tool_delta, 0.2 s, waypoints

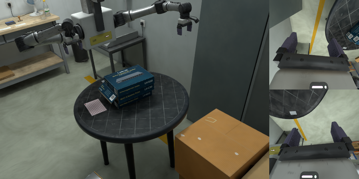R -478 614 1520, 0 100 0, -79 0 -61, 94. L 321 636 1745, 0 100 0, -79 0 -61, 94. Base. Camera 1724, -5 54 84, 100 9 0

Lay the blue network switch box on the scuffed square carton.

hold
